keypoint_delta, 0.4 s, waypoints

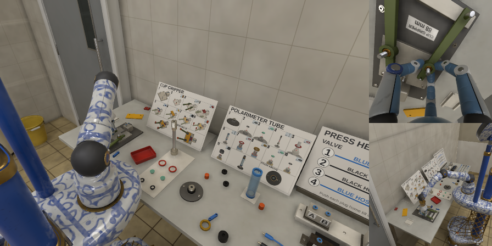R -433 796 1050, -1 100 -6, -74 3 68, 20, tips 0 -23 146, 13 10 144, -12 9 144. Base. Camera 1631, 1 57 82, 100 -2 0

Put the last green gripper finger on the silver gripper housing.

R500502500513500488487501512t500490500i513506501m487507501 B500500500
